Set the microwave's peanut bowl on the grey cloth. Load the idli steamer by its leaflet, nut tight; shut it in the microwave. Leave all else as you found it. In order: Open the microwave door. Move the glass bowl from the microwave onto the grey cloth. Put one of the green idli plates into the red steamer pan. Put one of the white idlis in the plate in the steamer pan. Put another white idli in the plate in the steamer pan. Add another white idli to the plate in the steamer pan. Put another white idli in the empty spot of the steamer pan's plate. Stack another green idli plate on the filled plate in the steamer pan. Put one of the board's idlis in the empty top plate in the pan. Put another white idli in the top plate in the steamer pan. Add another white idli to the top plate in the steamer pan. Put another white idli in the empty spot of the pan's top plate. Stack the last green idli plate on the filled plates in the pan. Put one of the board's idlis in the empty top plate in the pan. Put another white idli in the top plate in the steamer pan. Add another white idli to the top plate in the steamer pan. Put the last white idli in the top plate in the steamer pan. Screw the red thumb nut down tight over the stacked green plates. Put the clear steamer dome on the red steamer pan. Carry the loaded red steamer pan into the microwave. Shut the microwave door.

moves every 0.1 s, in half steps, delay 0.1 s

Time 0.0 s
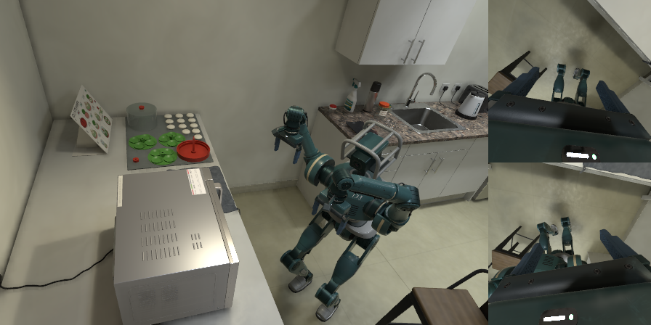C536 R574701547499600500436499577110e591682611 L606715459501600500436500577110e677683469

hold
R500496500 L500496500
R500488500e500488500 L500488500e500488500
R500478500e500476500 L500478500e500476500
R500466500e501464502 L500468500e502464499
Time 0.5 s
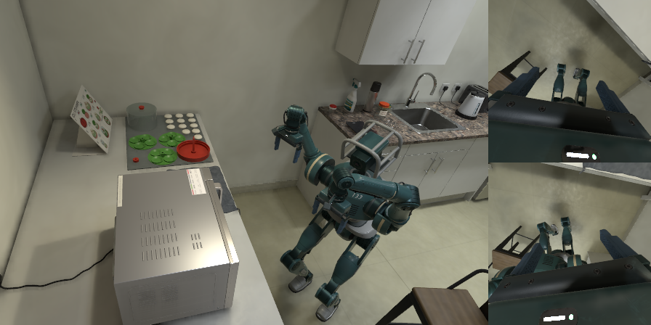C536 R574698547499600500436499577110e591679611 L606712459501600500436500577110e677680469

R500456500e500458500 L500458500e500460500
R502448499e502454495 L500446500e496456501
R500450500e501456497 L500448500e496458501
R500454500e500458500 L500456500e498458501
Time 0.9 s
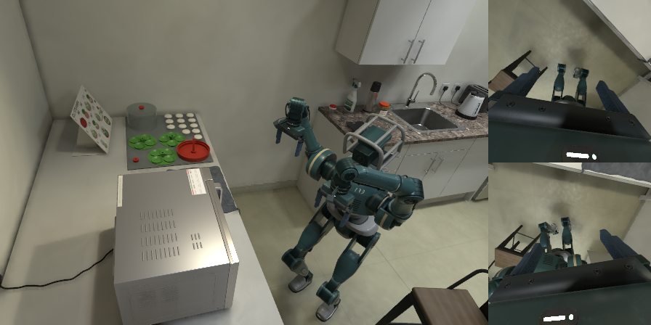C536 R574689547499600500436499577110e592672610 L606703459501600500436500577110e676674469

R500458500e500458500 L500460500e500458500
R500458500e500458500 L500458500e500458500
R500458500e500458500 L500456500e500458500
R500460500e501458502 L500460500e500458500
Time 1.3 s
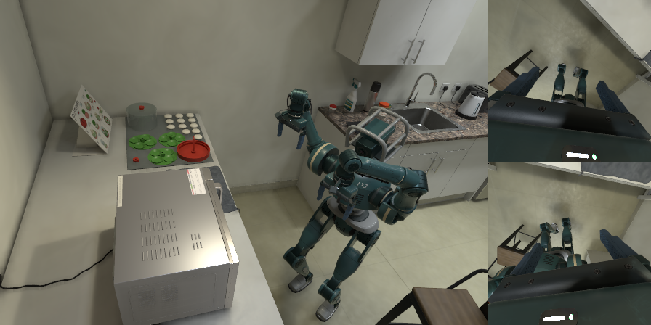C536 R574680547499600500436499577110e592663610 L606694459501600500436500577110e676665469

R500460500e500458500 L500460500e500458500
R500458500e500458500 L500458500e500458500
R500456500e500458500 L500456500e500458500
R500458500e500458500 L500458500e500458500
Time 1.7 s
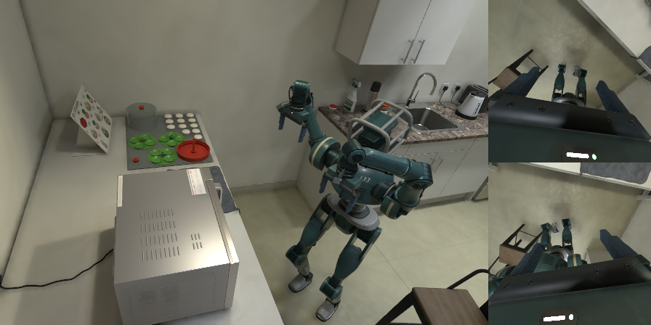C536 R574671547499600500436499577110e592654610 L606685459501600500436500577110e676656469

R500460500e500458500 L500460500e500458500
R500460500e500458500 L500460500e500458500
R500460500e500458500 L500460500e500458500
R500460500e498460501 L500460500e500458500
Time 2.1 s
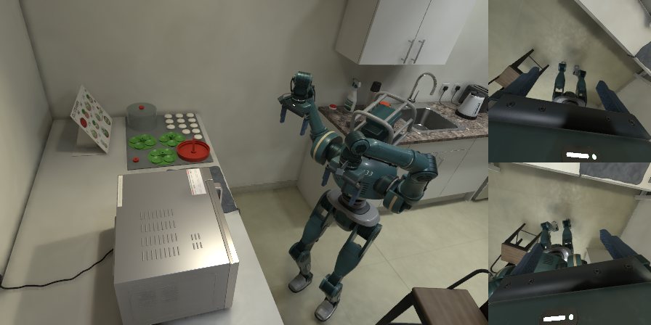C536 R574662547499600500436499577110e592645610 L606676459501600500436500577110e676647469

R500460500e498460501 L500460500e500458500
R500464500e499460503 L500462500e501458497
R500472500e498462507 L500472500e505460496
R500484500e498476505 L499484498e503474497
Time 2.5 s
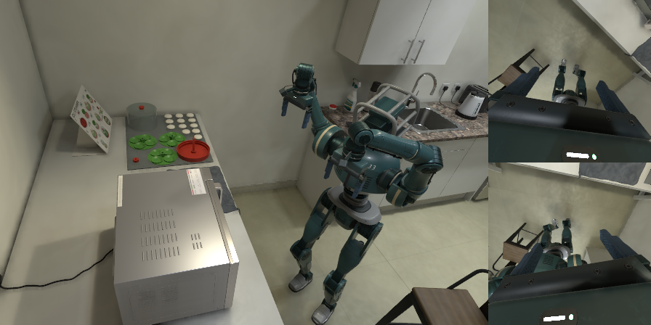C536 R574654547499600500436499577110e591634611 L606668459500600500436500577110e677636469

hold
L500500500
hold
hold
